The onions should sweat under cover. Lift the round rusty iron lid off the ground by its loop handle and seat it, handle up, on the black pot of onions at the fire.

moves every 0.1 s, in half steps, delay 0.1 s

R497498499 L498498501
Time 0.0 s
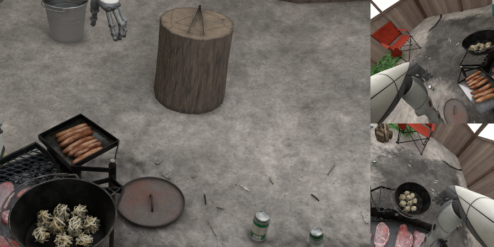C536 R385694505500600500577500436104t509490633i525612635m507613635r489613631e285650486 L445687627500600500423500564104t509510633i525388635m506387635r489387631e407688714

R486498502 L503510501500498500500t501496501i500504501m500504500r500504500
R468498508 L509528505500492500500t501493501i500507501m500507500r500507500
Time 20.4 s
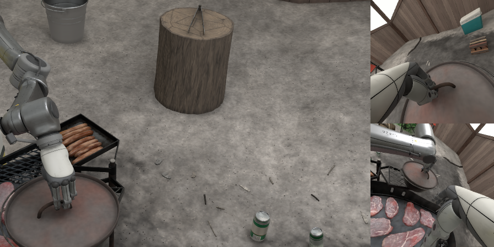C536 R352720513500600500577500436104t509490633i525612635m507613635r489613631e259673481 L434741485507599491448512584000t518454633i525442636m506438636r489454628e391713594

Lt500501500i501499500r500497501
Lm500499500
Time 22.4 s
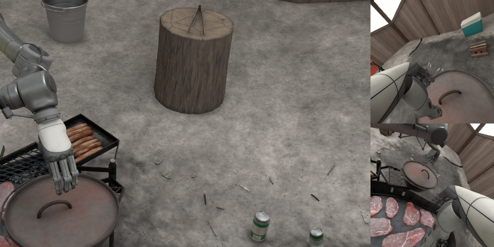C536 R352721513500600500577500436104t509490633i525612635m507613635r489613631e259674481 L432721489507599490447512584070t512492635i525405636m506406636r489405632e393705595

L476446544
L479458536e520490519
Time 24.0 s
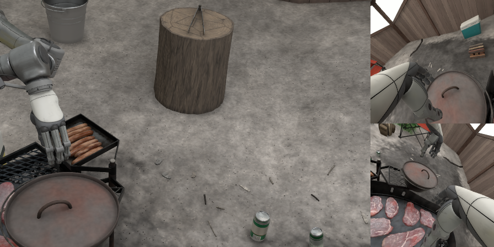C536 R352721513500600500577500436104t509490633i525612635m507613635r489613631e259674481 L426710498506599491447511584074t511494634i525404636m506404636r489403632e401703603

hold
hold
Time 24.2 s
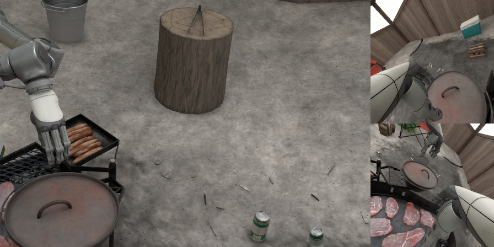C536 R352721513500600500577500436104t509490633i525612635m507613635r489613631e259674481 L426710498506599491447511584074t511494634i525404636m506404636r489403632e401703603

hold
hold
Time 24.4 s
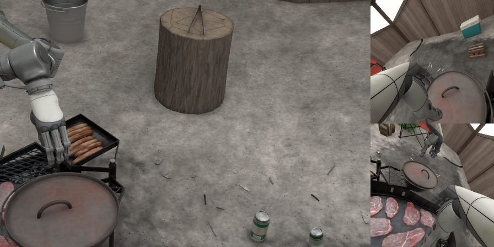C536 R352721513500600500577500436104t509490633i525612635m507613635r489613631e259674481 L426710498506599491447511584074t511494634i525404636m506404636r489403632e401703603

hold
hold
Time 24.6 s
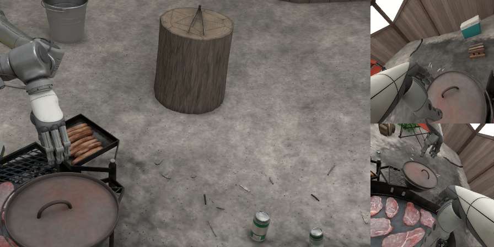C536 R352721513500600500577500436104t509490633i525612635m507613635r489613631e259674481 L426710498506599491447511584074t511494634i525404636m506404636r489403632e401703603

hold
hold
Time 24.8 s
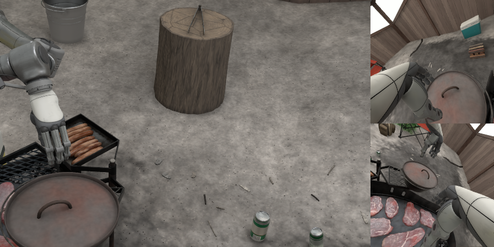C536 R352721513500600500577500436104t509490633i525612635m507613635r489613631e259674481 L426710498506599491447511584074t511494634i525404636m506404636r489403632e401703603

hold
hold
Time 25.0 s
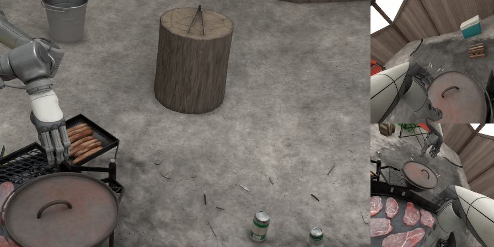C536 R352721513500600500577500436104t509490633i525612635m507613635r489613631e259674481 L426710498506599491447511584074t511494634i525404636m506404636r489403632e401703603

done
